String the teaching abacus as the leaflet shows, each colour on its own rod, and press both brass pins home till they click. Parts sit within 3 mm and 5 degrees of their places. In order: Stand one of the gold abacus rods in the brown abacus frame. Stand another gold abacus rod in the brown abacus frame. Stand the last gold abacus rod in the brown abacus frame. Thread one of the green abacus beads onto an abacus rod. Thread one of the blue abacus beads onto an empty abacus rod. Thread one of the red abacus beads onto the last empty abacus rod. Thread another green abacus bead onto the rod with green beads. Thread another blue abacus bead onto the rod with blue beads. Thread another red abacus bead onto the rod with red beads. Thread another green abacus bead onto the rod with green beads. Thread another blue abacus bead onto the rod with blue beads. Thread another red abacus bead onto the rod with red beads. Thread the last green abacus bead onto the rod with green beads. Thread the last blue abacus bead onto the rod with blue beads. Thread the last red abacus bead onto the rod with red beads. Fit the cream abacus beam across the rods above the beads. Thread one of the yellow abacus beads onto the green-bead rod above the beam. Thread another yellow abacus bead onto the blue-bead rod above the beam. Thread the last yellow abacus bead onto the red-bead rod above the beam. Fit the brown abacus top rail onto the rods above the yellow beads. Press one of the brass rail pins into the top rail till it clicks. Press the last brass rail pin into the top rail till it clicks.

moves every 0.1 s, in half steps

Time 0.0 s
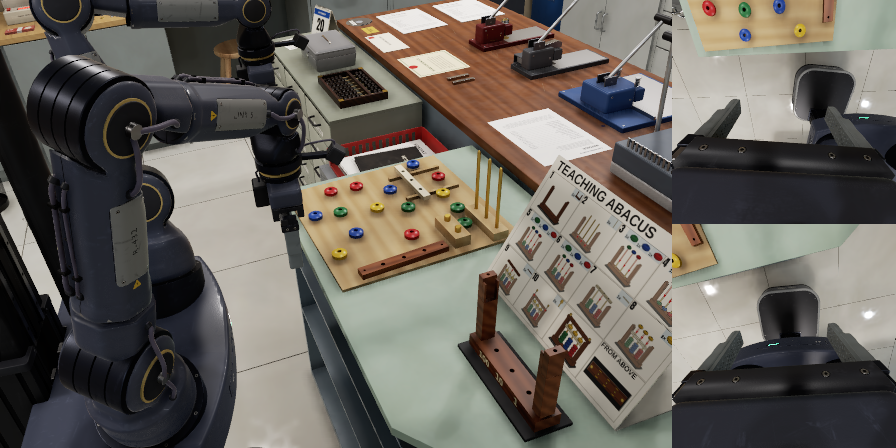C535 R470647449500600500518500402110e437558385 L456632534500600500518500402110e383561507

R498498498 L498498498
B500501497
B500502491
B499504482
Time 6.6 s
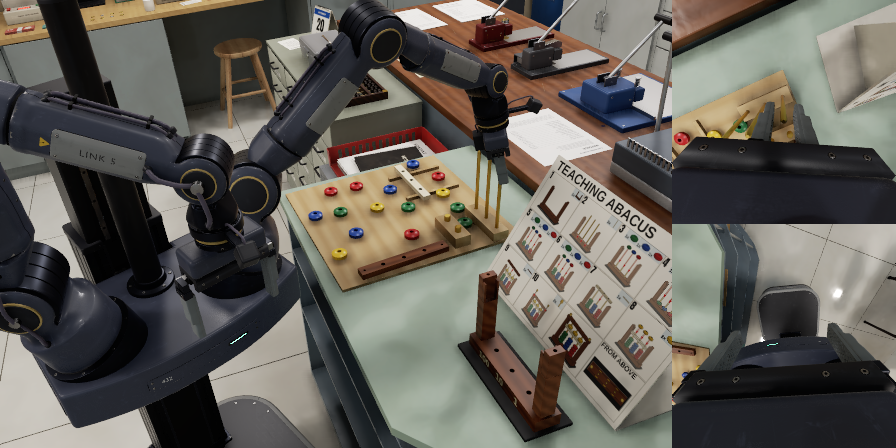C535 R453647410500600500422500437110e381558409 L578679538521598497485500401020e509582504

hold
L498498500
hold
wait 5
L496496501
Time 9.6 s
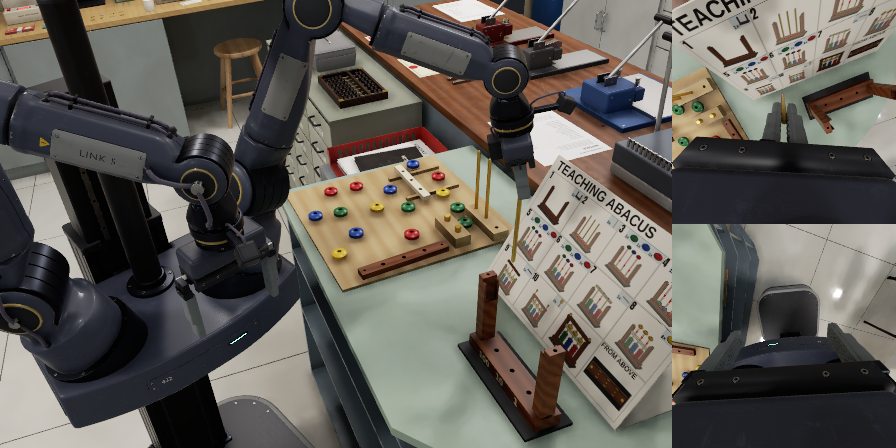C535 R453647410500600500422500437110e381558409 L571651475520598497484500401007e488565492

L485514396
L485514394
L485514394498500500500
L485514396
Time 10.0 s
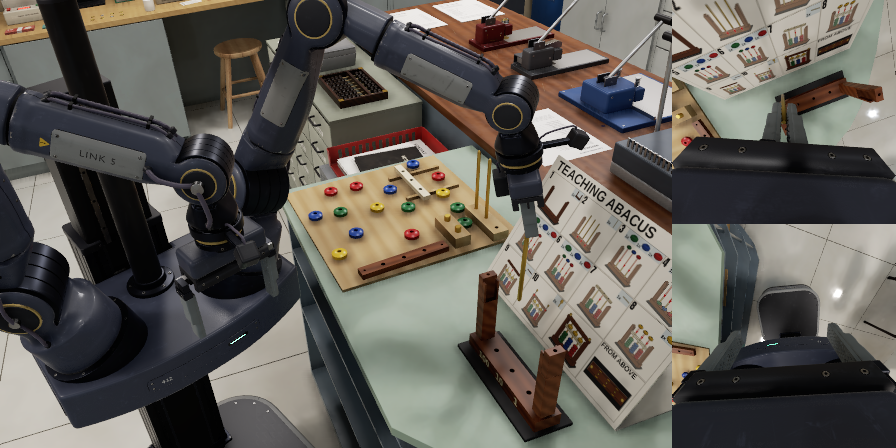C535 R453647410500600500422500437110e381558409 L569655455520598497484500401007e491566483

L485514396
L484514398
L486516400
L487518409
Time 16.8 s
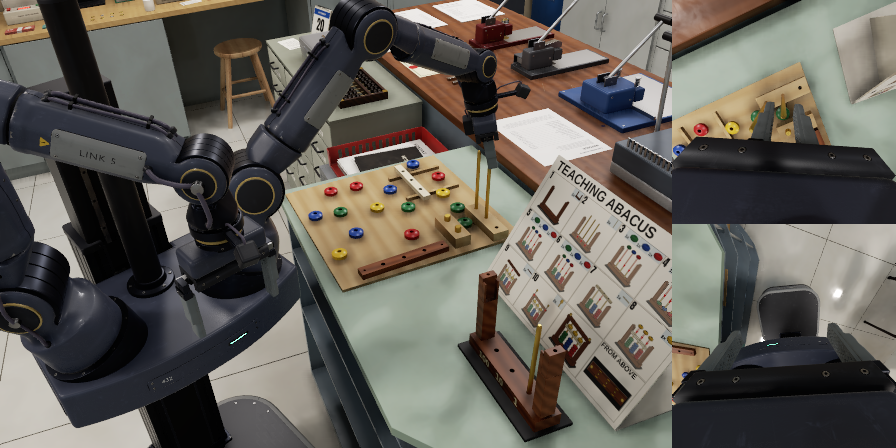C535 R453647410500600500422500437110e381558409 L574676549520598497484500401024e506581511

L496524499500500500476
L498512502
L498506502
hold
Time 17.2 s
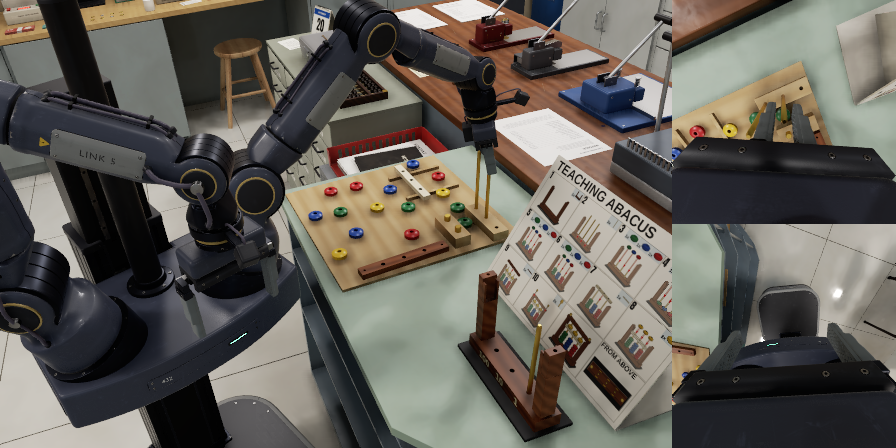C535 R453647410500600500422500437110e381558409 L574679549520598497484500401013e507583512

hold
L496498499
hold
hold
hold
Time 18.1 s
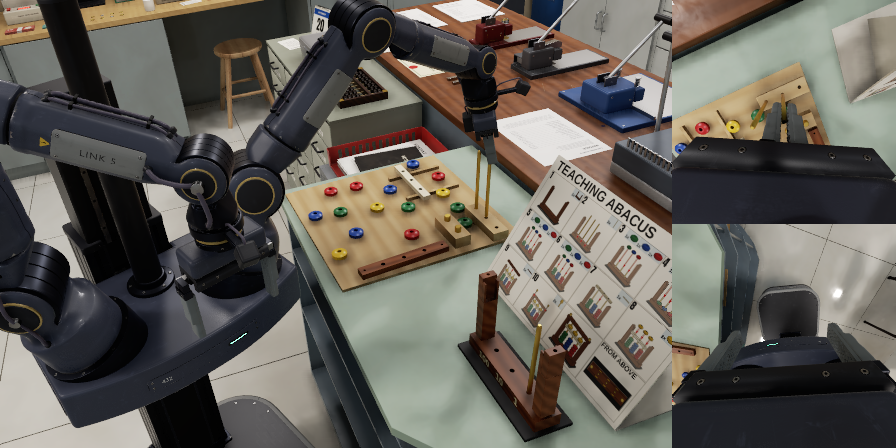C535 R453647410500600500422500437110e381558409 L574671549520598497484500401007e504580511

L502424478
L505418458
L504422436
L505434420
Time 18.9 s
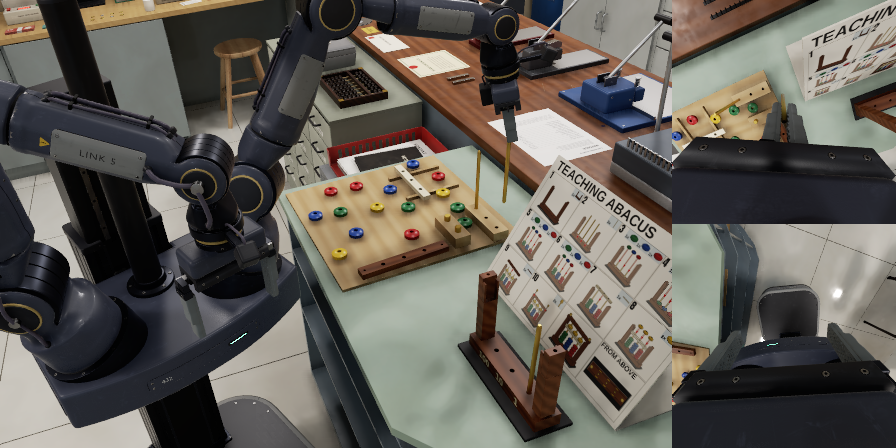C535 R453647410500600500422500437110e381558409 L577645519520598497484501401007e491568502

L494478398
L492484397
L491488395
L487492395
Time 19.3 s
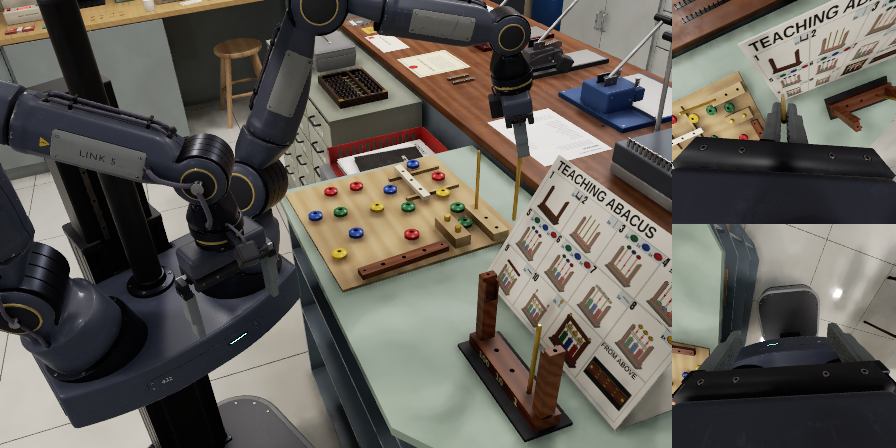C535 R453647410500600500422500437110e381558409 L576642497521598497484501401007e488566499

L485496394498500500500
L483502396
L480506397
L478510399
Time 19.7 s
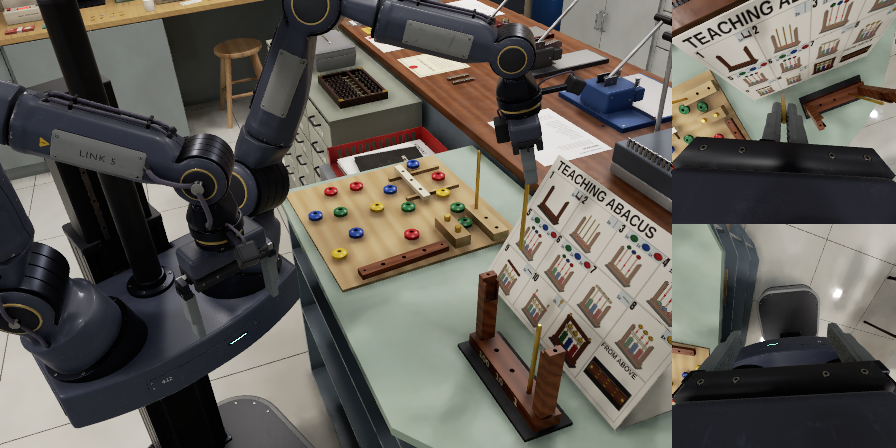C535 R453647410500600500422500437110e381558409 L573643474521598497485500401007e488565495

L476514401
L474520400
L471526402
L469530406
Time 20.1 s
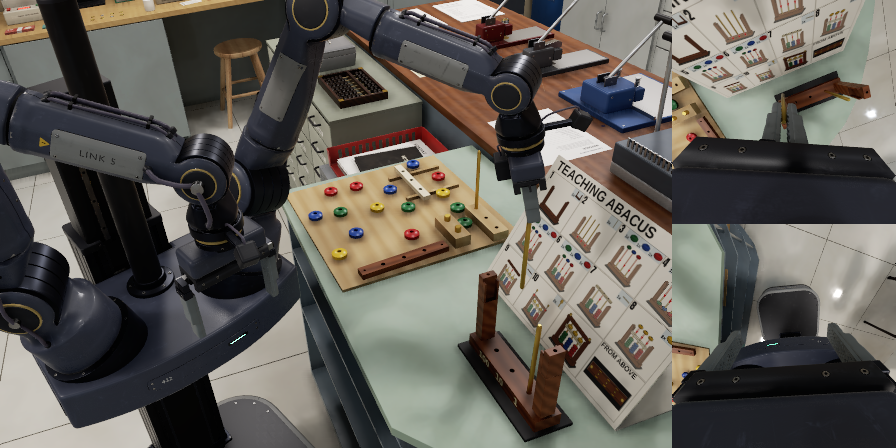C535 R453647410500600500422500437110e381558409 L568648452521598497485500401007e490566489

L468538412
L469546418
L472556435
L479562456
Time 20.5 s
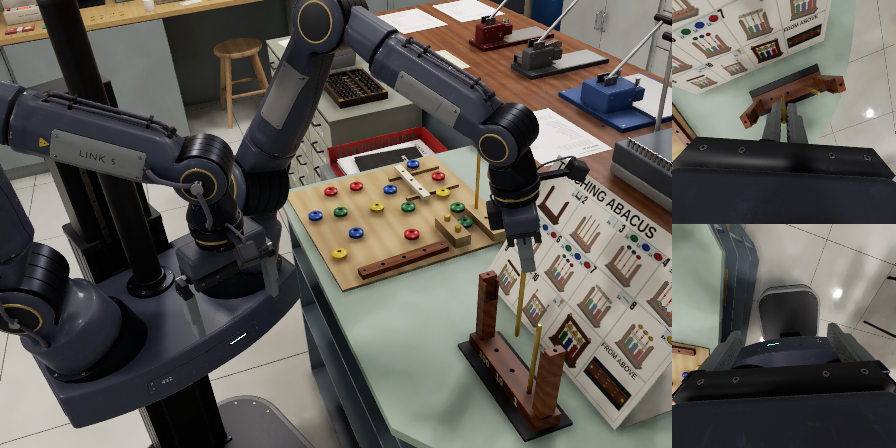C535 R453647410500600500422500437110e381558409 L562658434521598497484500401007e494568480

L489554480
L493542493
L498520502
hold
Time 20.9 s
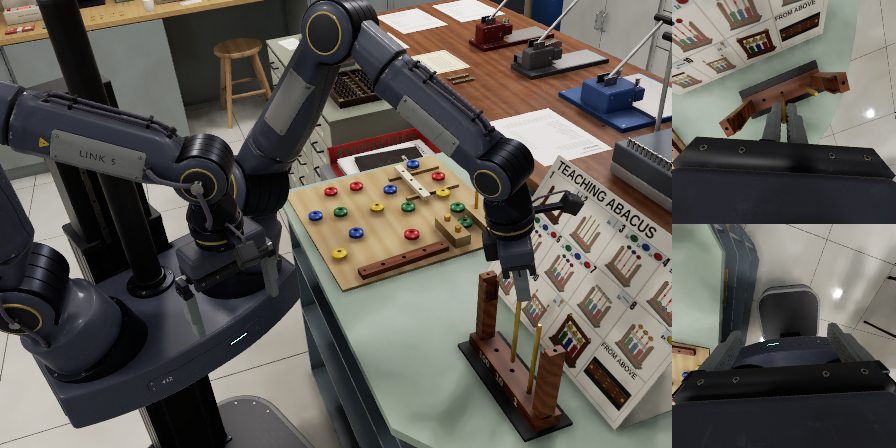C535 R453647410500600500422500437110e381558409 L561668431521598497484500401007e496571476

L498498502
hold
hold
L498506502
L498516502
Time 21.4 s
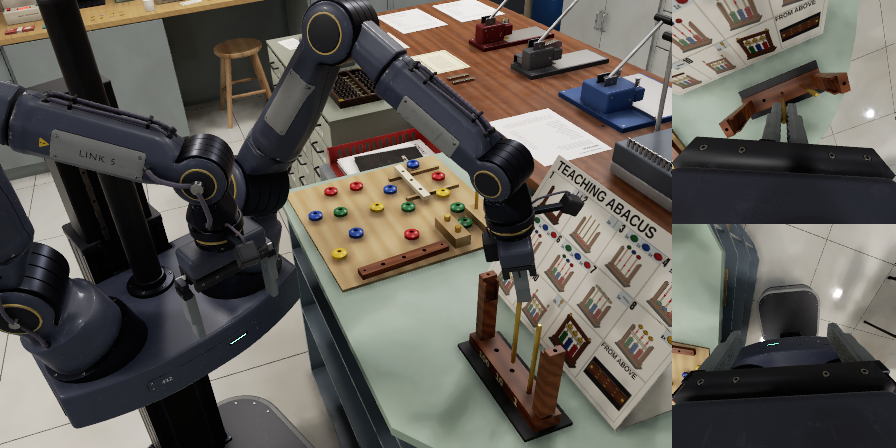C535 R453647410500600500422500437110e381558409 L561668431521598497484500401007e496571476

L498520502
L498520502
L498518502
L498516502
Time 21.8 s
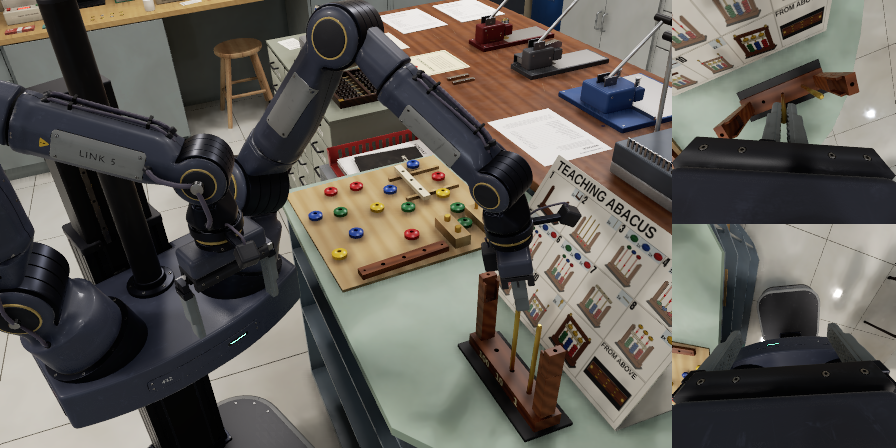C535 R453647410500600500422500437110e381558409 L561673431521598497484500401007e498572474

L498516500
L498518500
L498520500
L498520500
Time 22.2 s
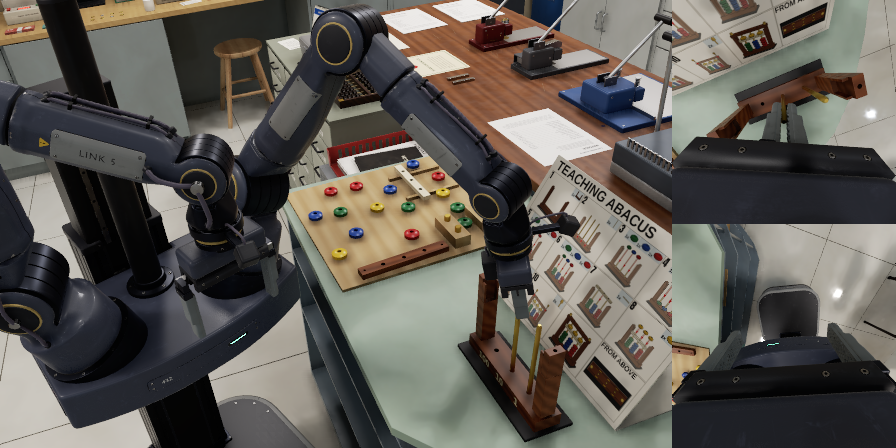C535 R453647410500600500422500437110e381558409 L561678431521598497484500401007e500574473

L496512499
hold
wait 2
L498498500500500500517
hold
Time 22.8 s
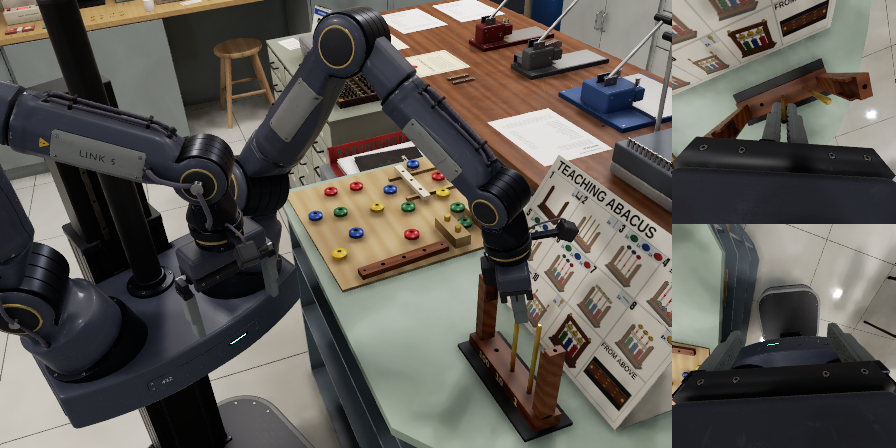C535 R453647410500600500422500437110e381558409 L561679431521598497484500401007e500574472

hold
L498498502
hold
hold
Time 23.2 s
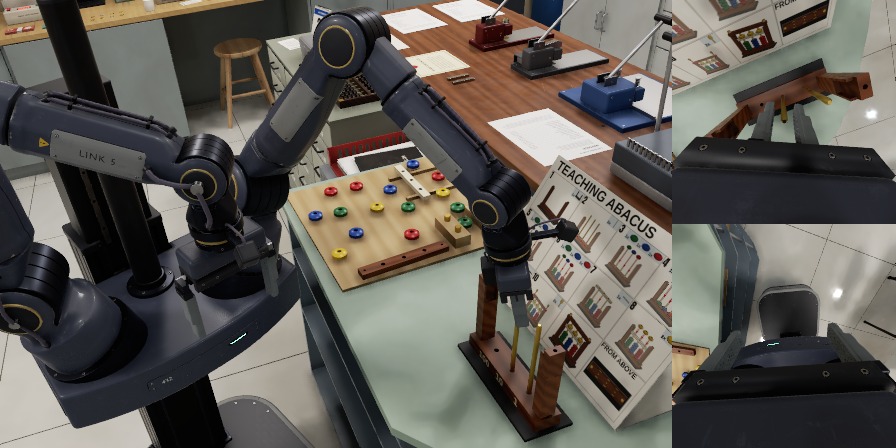C535 R453647410500600500422500437110e381558409 L561679431521598497484500401024e500574472

L498486500
L498464500
L499442504
L500424510
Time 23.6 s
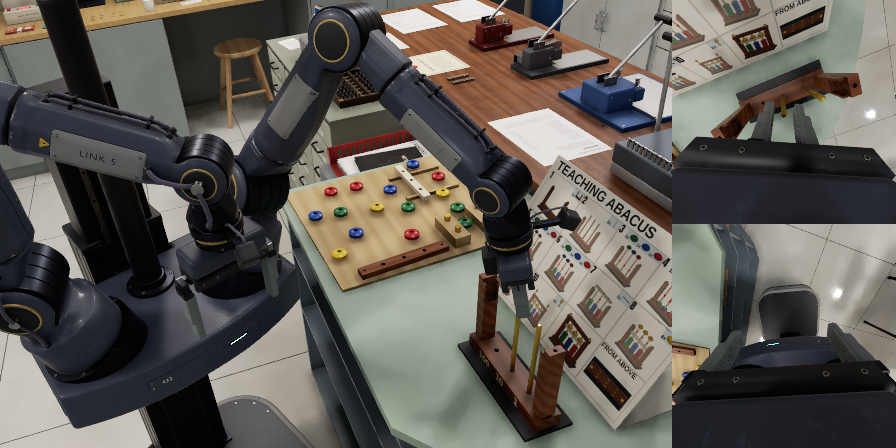C535 R453647410500600500422500437110e381558409 L561673432521598497484500401024e498572474

L507428530
L517442559
L523462585
L525478597
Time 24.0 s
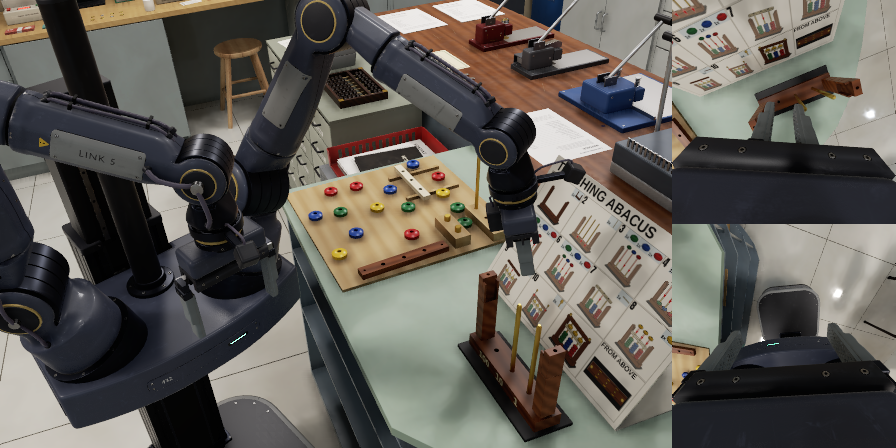C535 R453647410500600500422500437110e381558409 L565660443521598497484500401024e493568483

L525490605
L521496605
L517500606
L516502610
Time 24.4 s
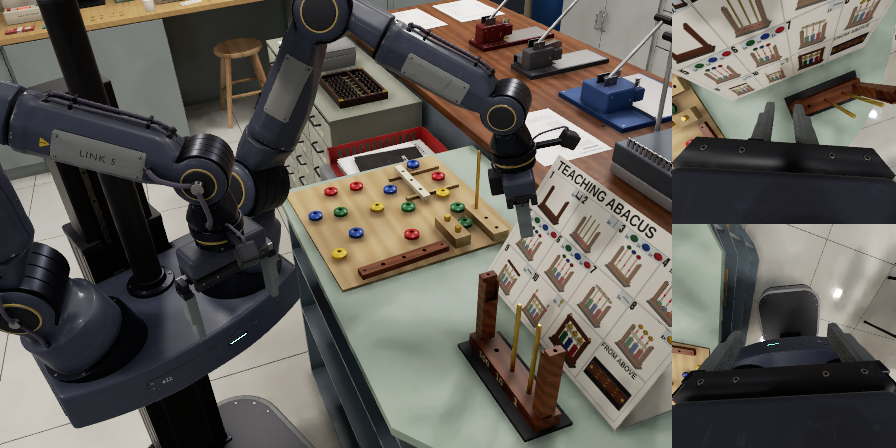C535 R453647410500600500422500437110e381558409 L570659466521598497484500401024e491567492

L515504610
L511502605
L509504605
L509504609
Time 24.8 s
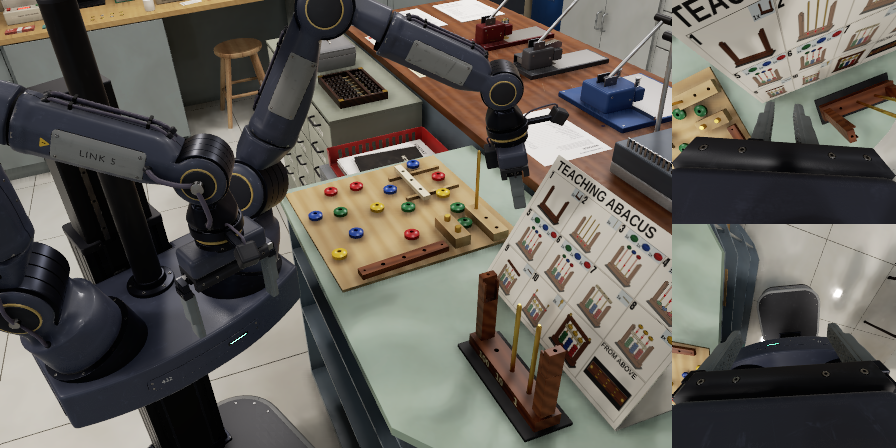C535 R453647410500600500422500437110e381558409 L573661490521598496484500401024e491567498

L506504610
L505504608
L501504608
L498504609
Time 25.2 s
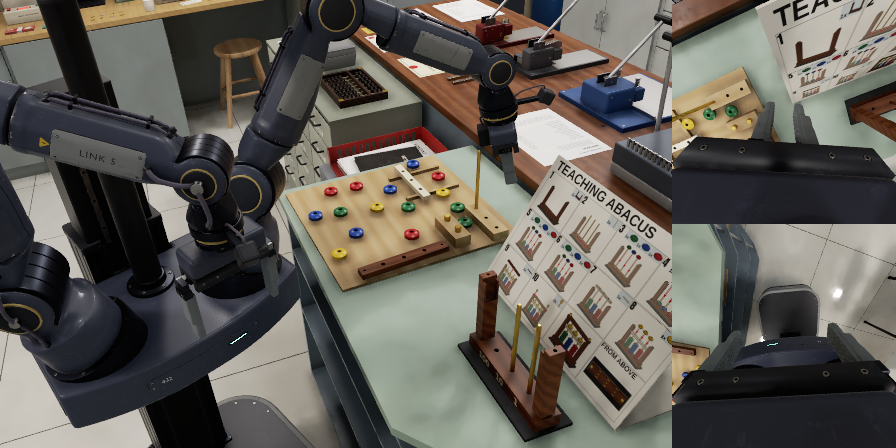C535 R453647410500600500422500437110e381558409 L574662513521598496484500401024e493569502

L496504609
L494502609
L492502608
L491502606
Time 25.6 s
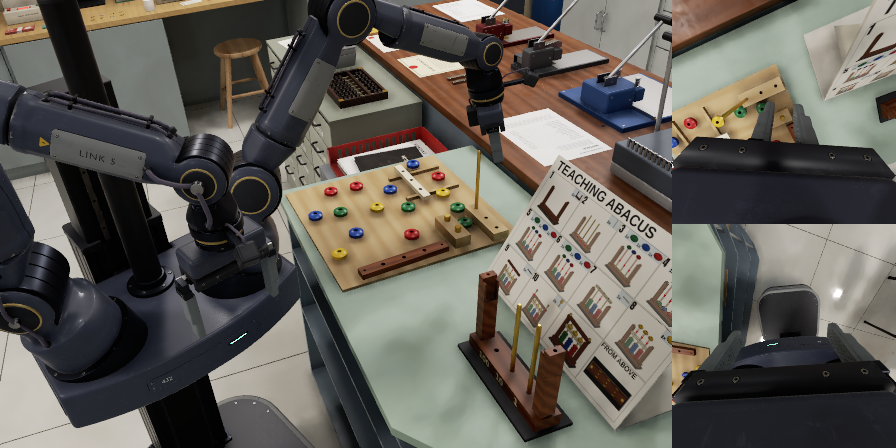C535 R453647410500600500422500437110e381558409 L573663537521598496484500401024e497573507

L488502601
L486506597
L486510573
L491514541
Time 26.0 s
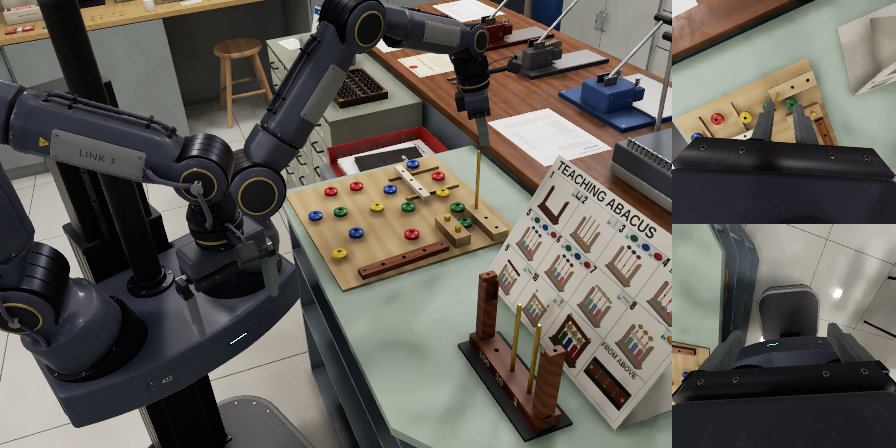C535 R453647410500600500422500437110e381558409 L571665558520598496484500401024e502579514

L495512517
L497506506
hold
hold
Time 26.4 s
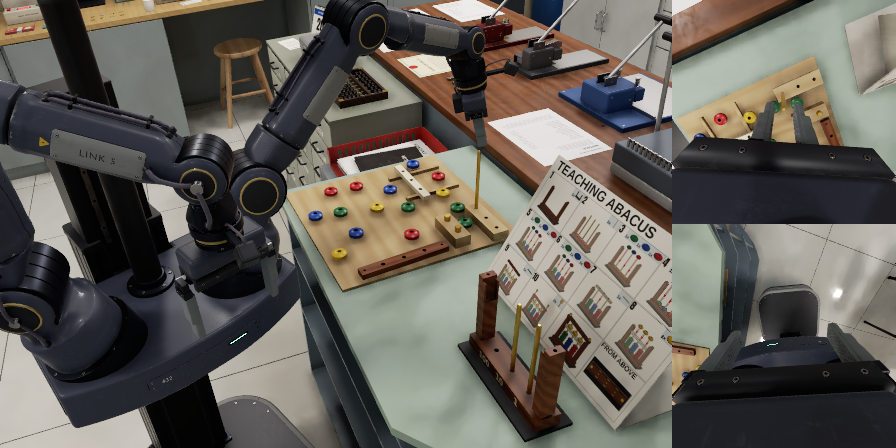C535 R453647410500600500422500437110e381558409 L571667560521598496484500401024e502580516

L496512499
L496530499
L498542500
L498544500
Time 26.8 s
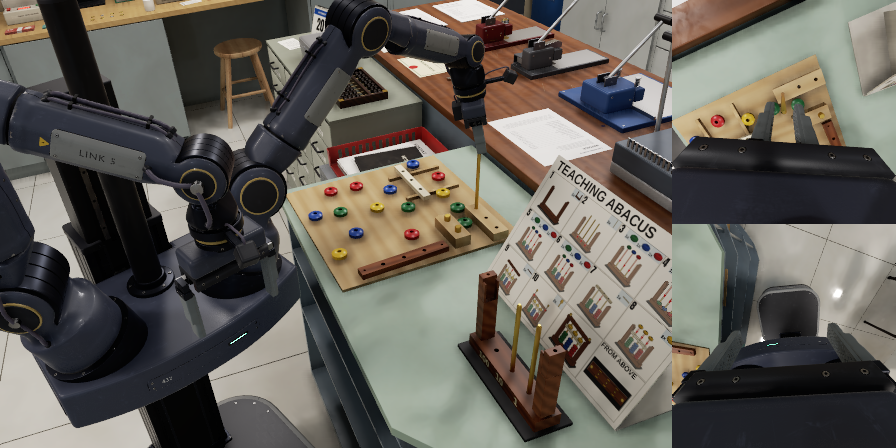C535 R453647410500600500422500437110e381558409 L571672560521598497484500401024e504582516

L496538499
L496526499502500500476
L498512500
L498504500
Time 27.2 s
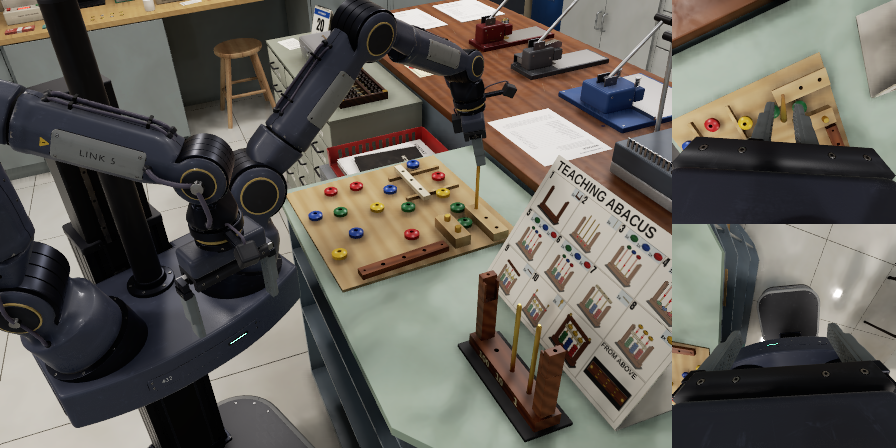C535 R453647410500600500422500437110e381558409 L571679560520598497484500401024e506584517

L498500500
hold
hold
hold
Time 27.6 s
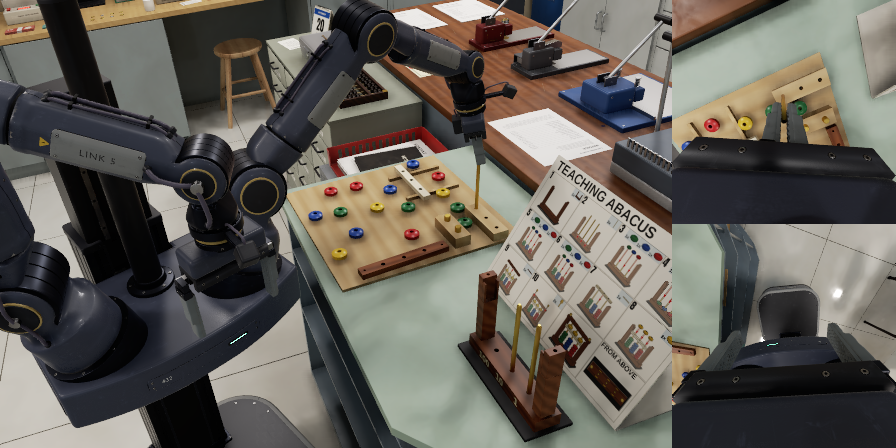C535 R453647410500600500422500437110e381558409 L571679560520598497484500401007e506584517

hold
hold
L498478500
L498456500
L496442499
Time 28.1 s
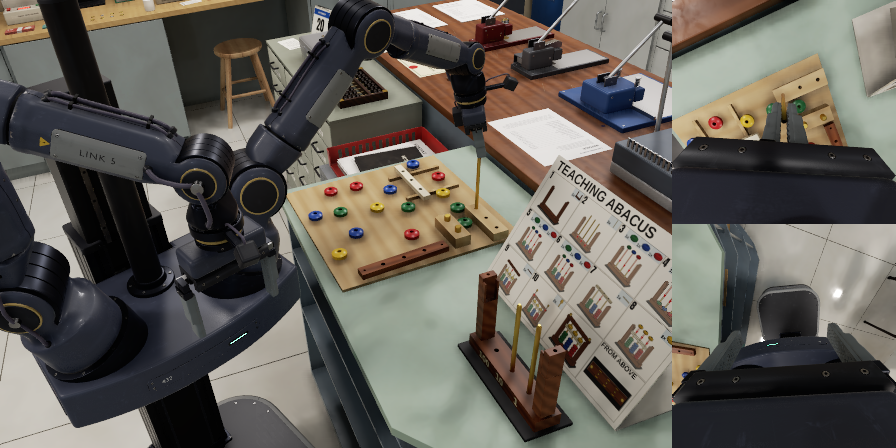C535 R453647410500600500422500437110e381558409 L571673560520598497484501401007e505583516

L496438499
L498432502
L500430500
L501432496
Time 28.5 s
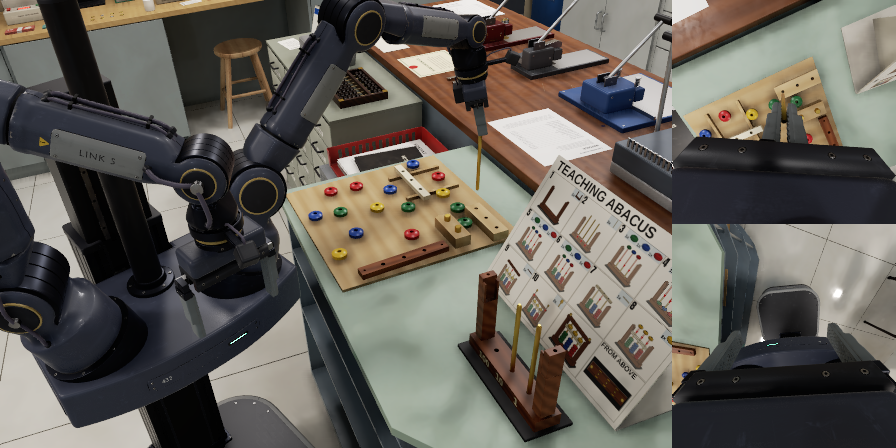C535 R453647410500600500422500437110e381558409 L571659559520598497484501401007e501578514

L502432488
L510436465
L520440440
L524454417
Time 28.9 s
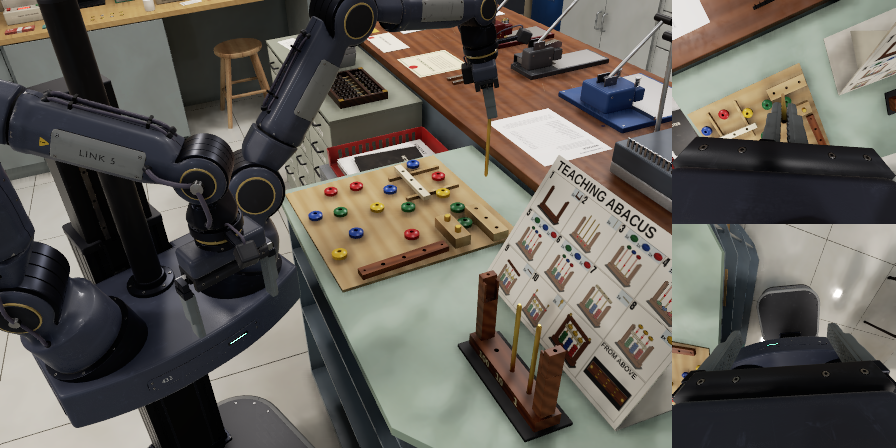C535 R453647410500600500422500437110e381558409 L573647552520598497484501401007e497574511

L523464407
L520474400
L515478397498500500500
L509480398
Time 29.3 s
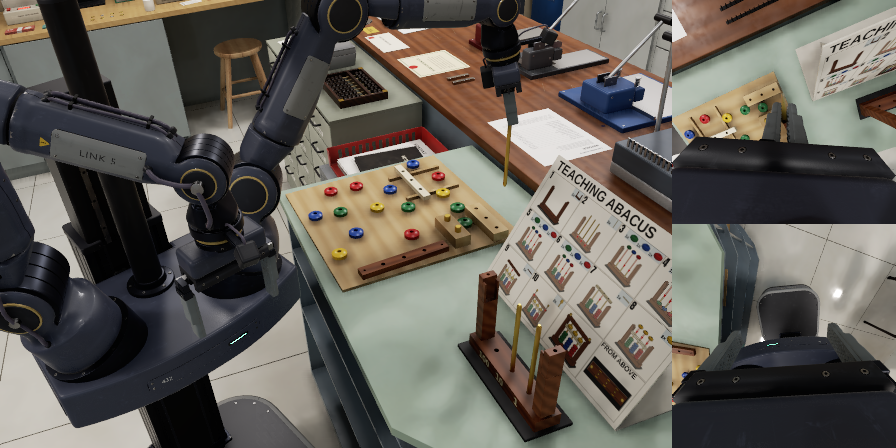C535 R453647410500600500422500437110e381558409 L579640528520598497485500401007e494570505

L505480397
L501480395
L495480394
L488480397
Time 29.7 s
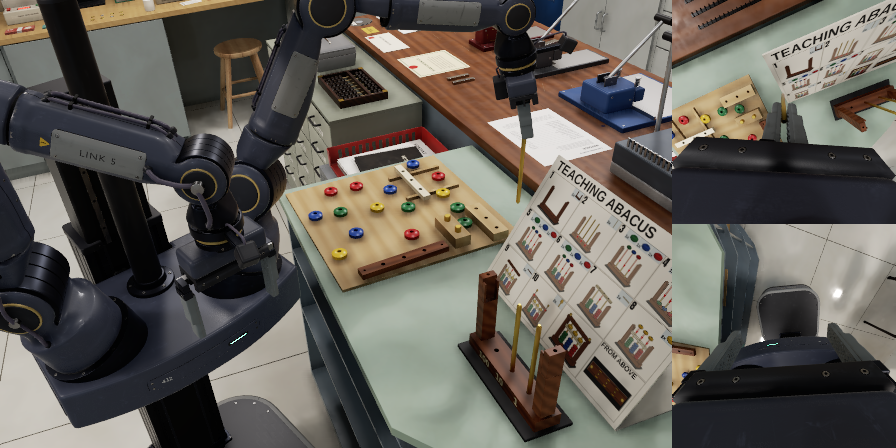C535 R453647410500600500422500437110e381558409 L579637505520598497485500401007e490567501

L484482398
L482480400
L478480399
L470482396
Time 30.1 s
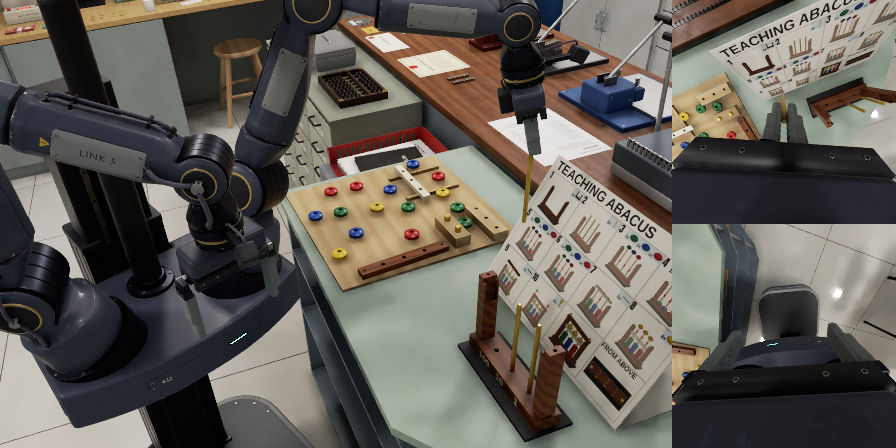C535 R453647410500600500422500437110e381558409 L575633482521598497485500401007e487565498

L466486399
L462488401498502500500
L457492404
L451502405
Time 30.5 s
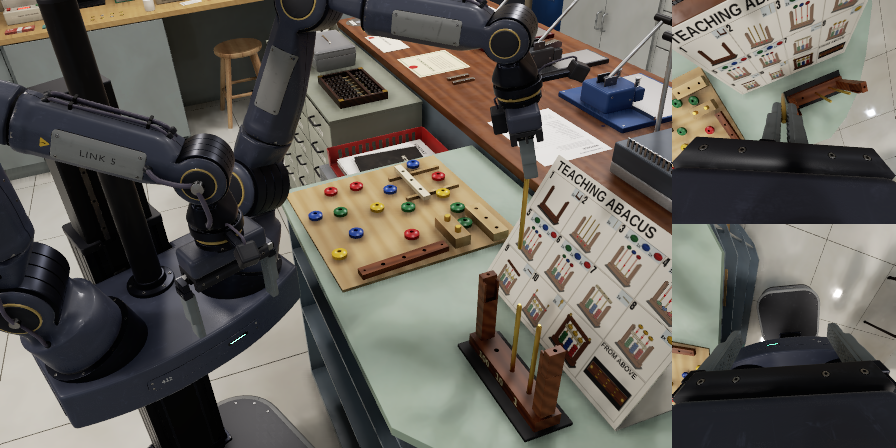C535 R453647410500600500422500437110e381558409 L567631460521598497484500401007e485564496

L450516411
L452538423
L457562440
L470584463
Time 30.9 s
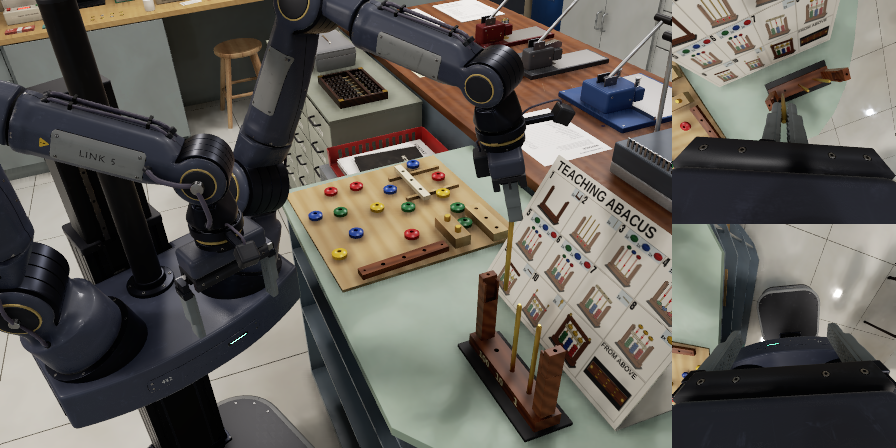C535 R453647410500600500422500437110e381558409 L558642445521598496484500401007e485564493

L483596481
L493598495
L496590501
L496572501
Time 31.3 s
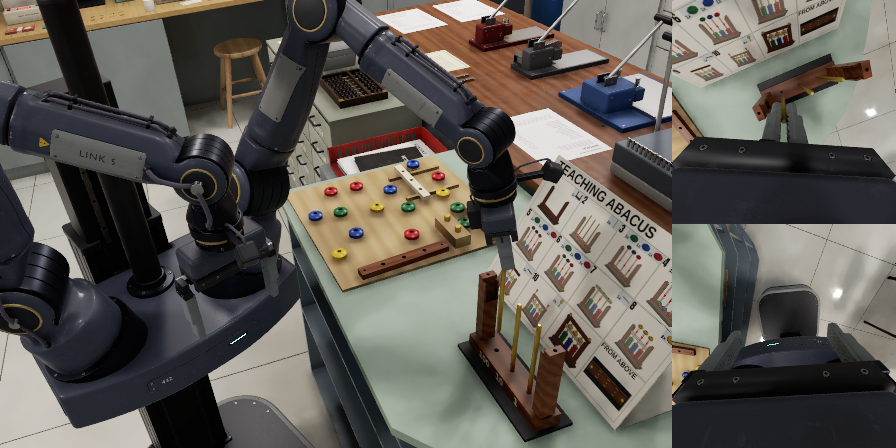C535 R453647410500600500422500437110e381558409 L557663444521598496484500401007e491566488

L498546502
L498522502
hold
hold
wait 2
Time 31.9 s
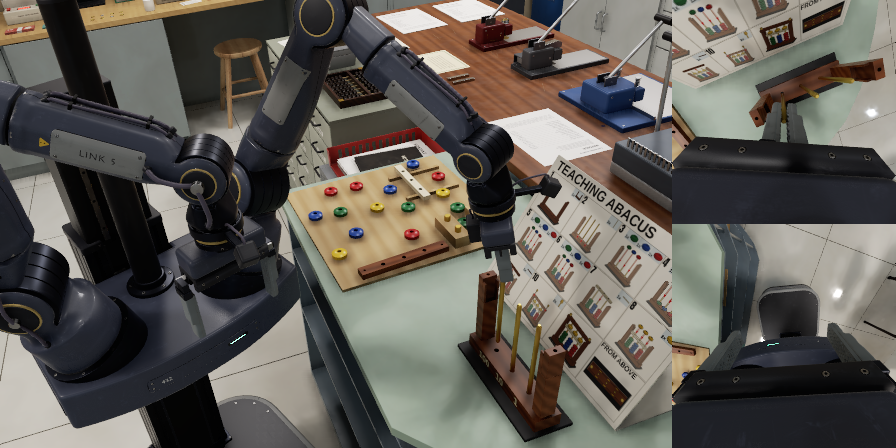C535 R453647410500600500422500437110e381558409 L557668444521598496484500401007e493568486

L496506499
L496516501
L497522504
L497520504
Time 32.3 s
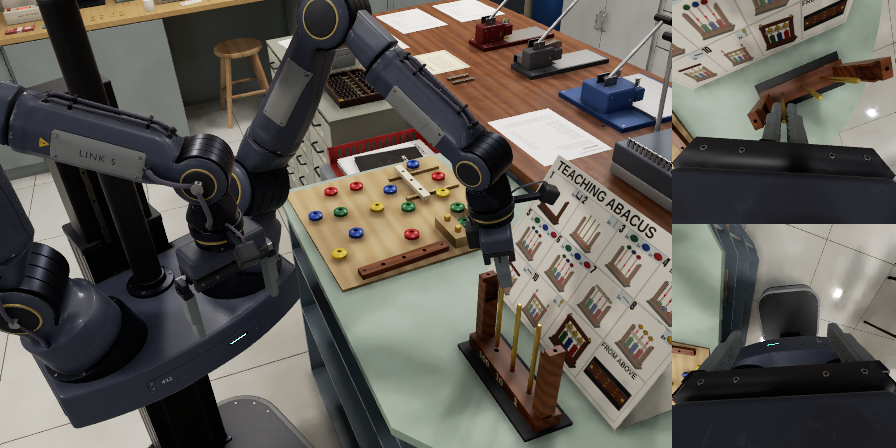C535 R453647410500600500422500437110e381558409 L557672444521598496484500401007e494568485

L498516502
L498514500
L498516500
L498520500
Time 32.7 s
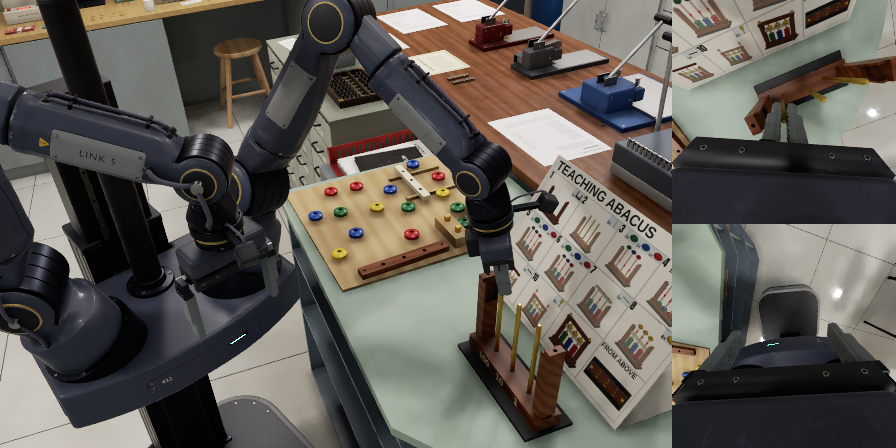C535 R453647410500600500422500437110e381558409 L557676444521598496484500401007e496569484

L498522500
L498520500
L498510500
hold
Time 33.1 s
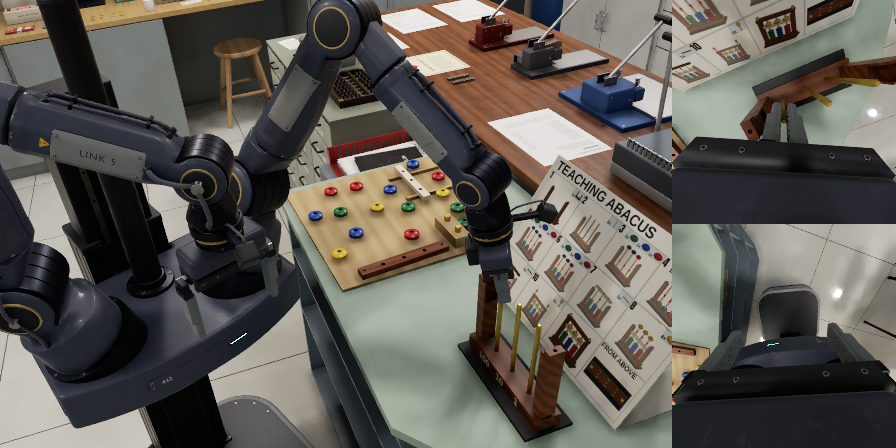C535 R453647410500600500422500437110e381558409 L557679444521598496484500401007e498571482

hold
L498498500500500500517
hold
hold
hold
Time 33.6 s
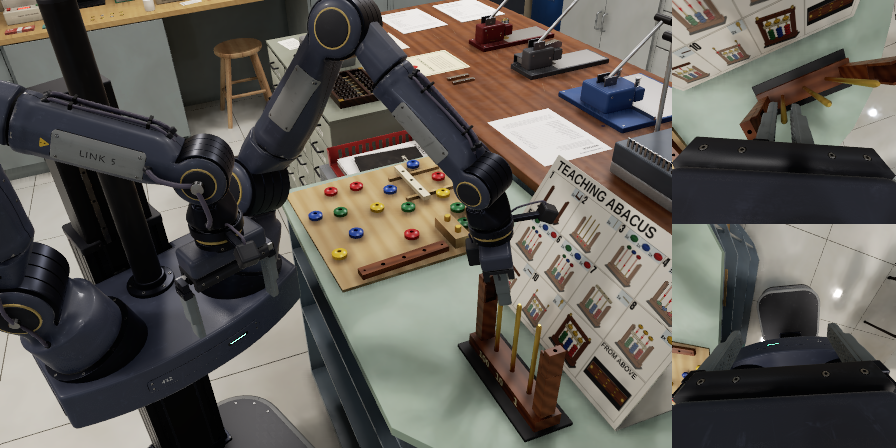C535 R453647410500600500422500437110e381558409 L557679444520598497484500401023e498571482

hold
hold
L498494502
L498476502
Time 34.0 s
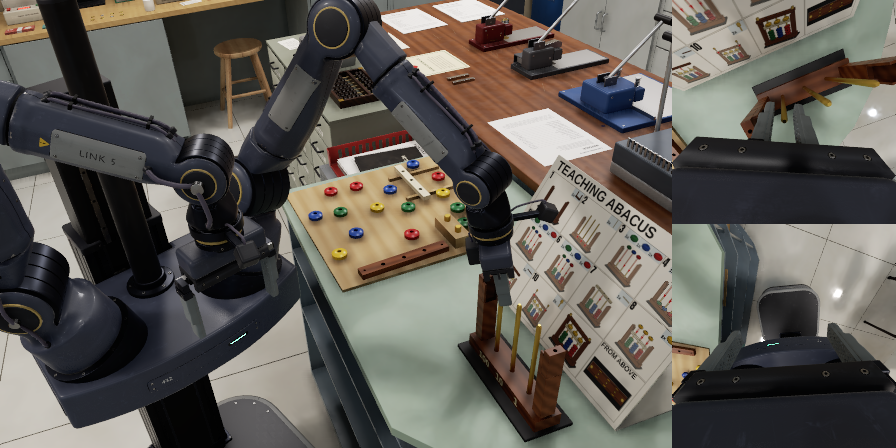C535 R453647410500600500422500437110e381558409 L557679444520598497484500401024e498571482

L498456500
L497446504
L501446516500502500528
L511460544502506502500
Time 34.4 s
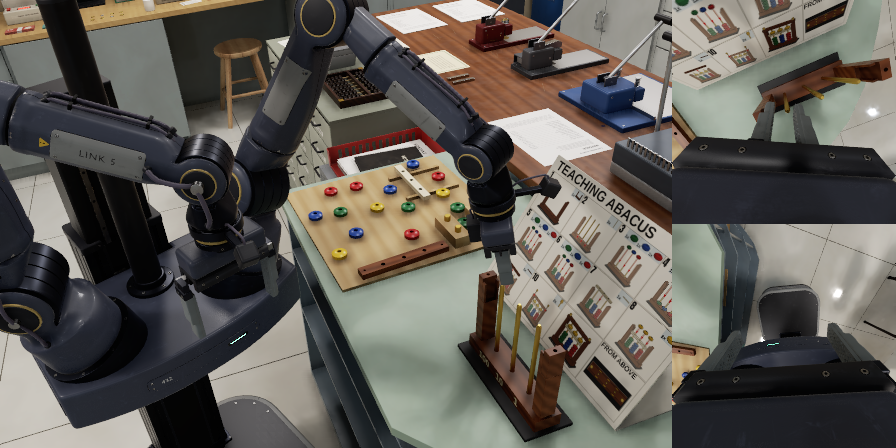C535 R453647410500600500422500437110e381558409 L558668446520598496482500402024e493568486

L518478574501508504500
L519494592501510504500
L519504604502512502500
L515512604501512504500
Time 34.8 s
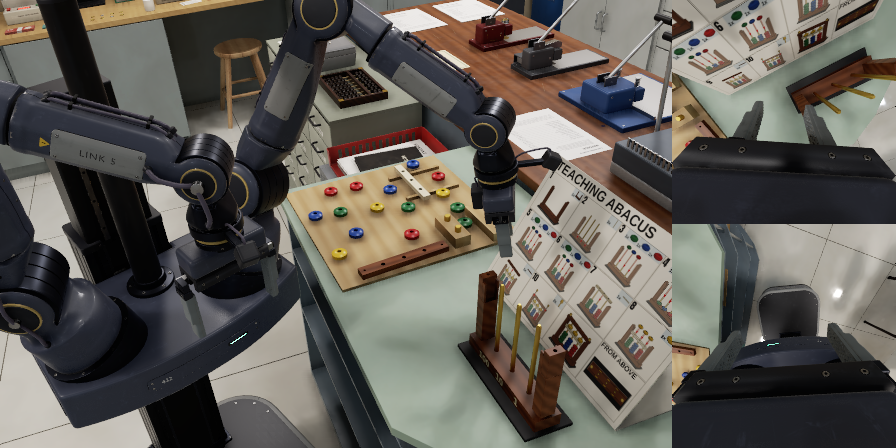C535 R453647410500600500422500437110e381558409 L562668467517598496475500403052e492567494

L513514605501512504500
L511518605501514504500
L509520607501514504500
L505522604503514505500
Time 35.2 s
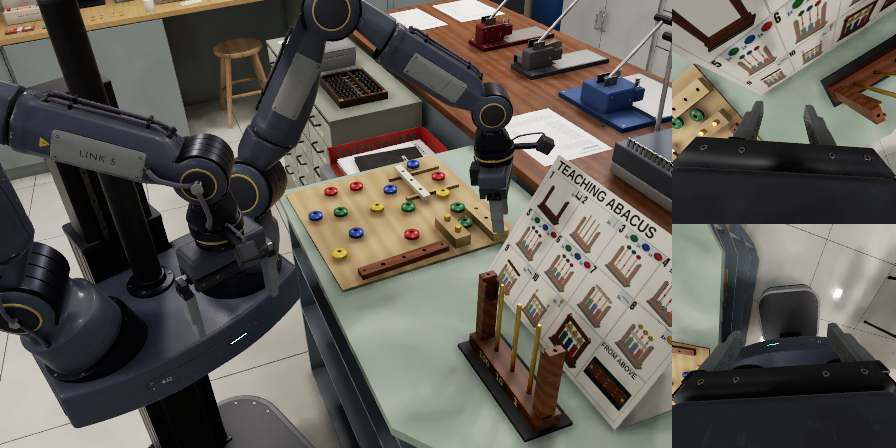C535 R453647410500600500422500437110e381558409 L565672490512599495465500406052e493569499

L503524606503516505500
L501526606503516505500
L499526605504514503500
L497528605504514503500
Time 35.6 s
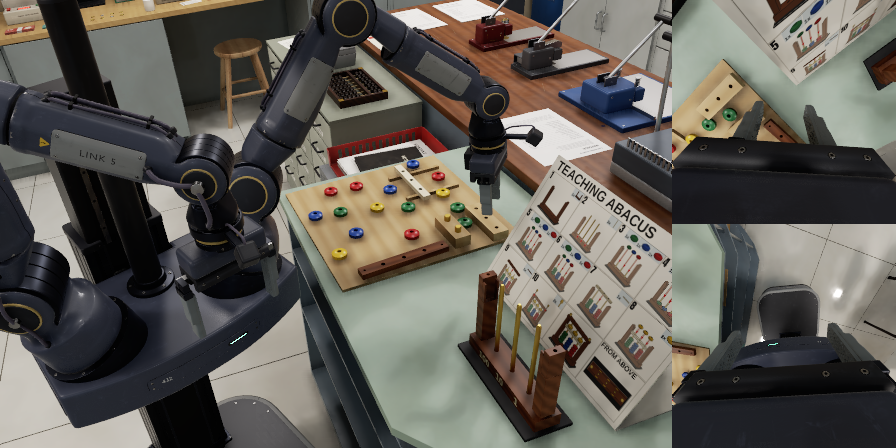C535 R453647410500600500422500437110e381558409 L566677511509600496456500410052e498573504

L495528605503516505500
L493532606503516505500
L491534604503514505500
L490534602503514505500
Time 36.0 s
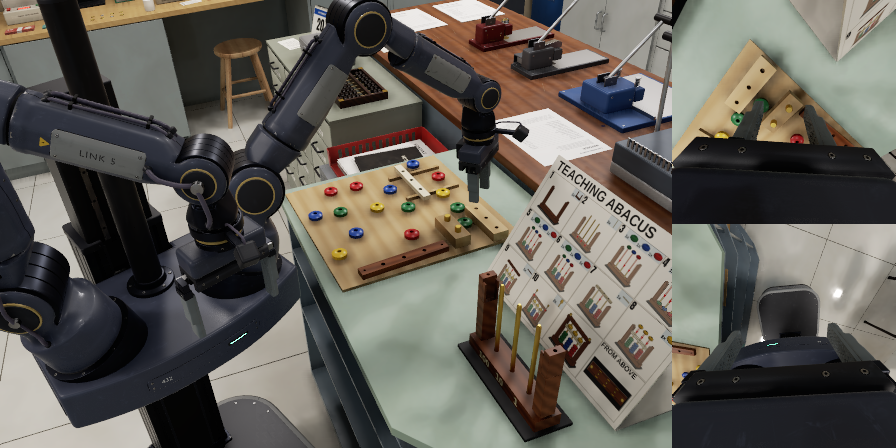C535 R453647410500600500422500437110e381558409 L565685534505600497446500416052e504579511

L488536601504514503500
L484540599504512503500
L482544596504512503500
L482552588504512503500
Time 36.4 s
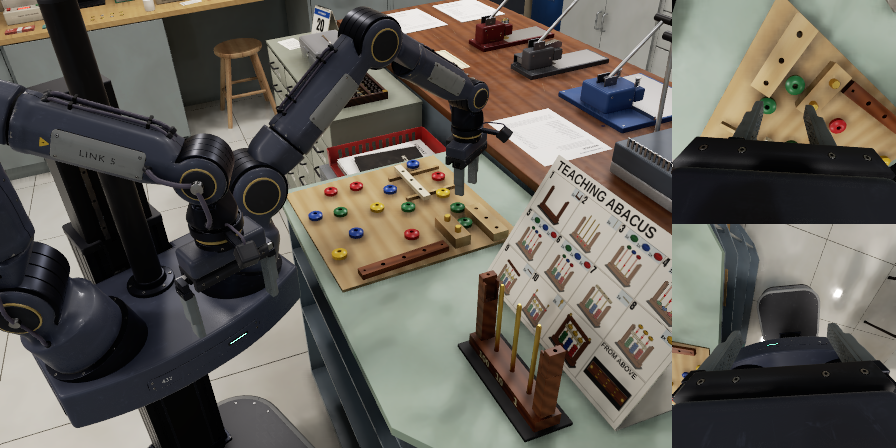C535 R453647410500600500422500437110e381558409 L561696558501600499437500423052e508589521

L482556574504510503500
L486550548502508500500
L492540525
L497520506
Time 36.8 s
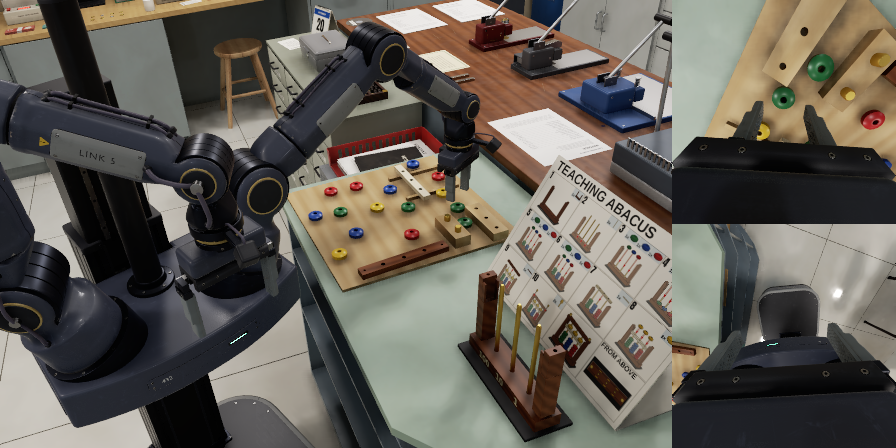C535 R453647410500600500422500437110e381558409 L559706567500600499433500426052e511598528

L498506500502500500500
hold
hold
L498518500
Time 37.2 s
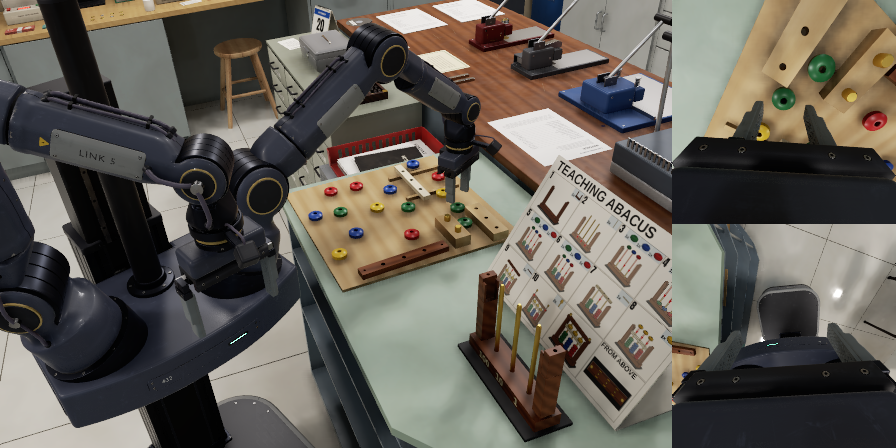C535 R453647410500600500422500437110e381558409 L559707567500600500433500426052e512599528

L498538500
L498542500
L498534500500500500460
L498520500500500500460
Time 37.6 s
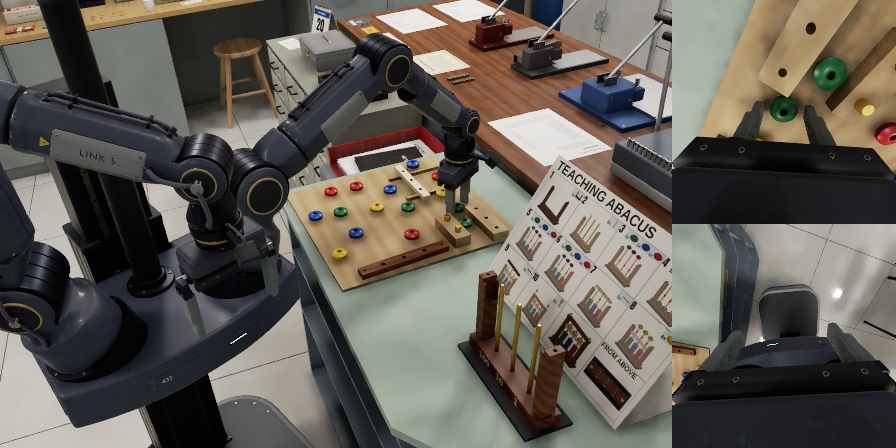C535 R453647410500600500422500437110e381558409 L559716567500600500433500426052e514604529

L498508500500500500460
hold
L498500500500500498460
hold
